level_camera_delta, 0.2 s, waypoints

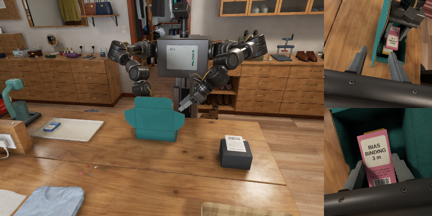R -47 569 929, 34 94 -6, -18 0 -98, 55. L 79 421 829, -69 71 14, 17 -3 98, 44. Base. Camera 638, -2 46 89, 100 3 0

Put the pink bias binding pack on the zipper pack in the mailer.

R499528500500500500498 L500500500 B500500500
